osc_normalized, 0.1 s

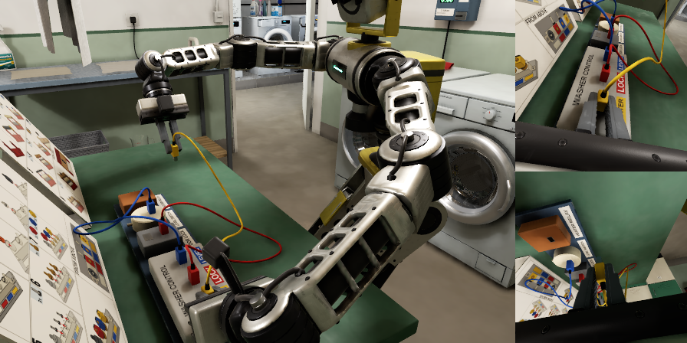R 524 94 144, -24 53 -81, -91 -41 -1, 13. L 433 514 64, 38 -79 -48, -91 -42 -1, 13. Base. Camera 399 952 461, -8 -91 -41, -100 9 -1

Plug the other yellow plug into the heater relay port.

[0.000, 0.000, 0.000, 0.000, 0.000, 0.000, 1.00, 0.000, 0.003, -0.021, 0.000, 0.000, 0.000, 1.00, 0.000, 0.000, 0.000]
